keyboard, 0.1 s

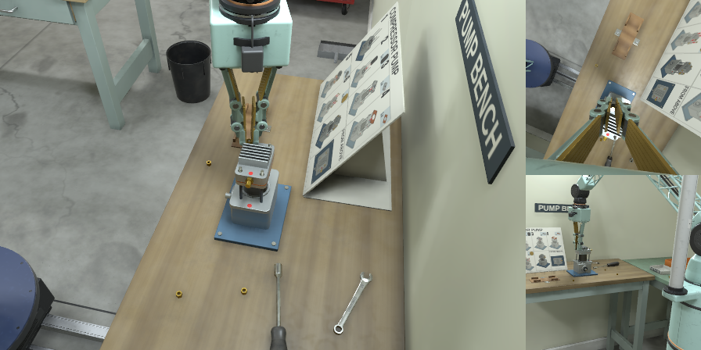R -15 538 606, -1 100 0, 99 1 10, 9. Base. Camera 725, 2 74 68, 100 -2 0

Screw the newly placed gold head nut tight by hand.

> d2 s1 e9 x3
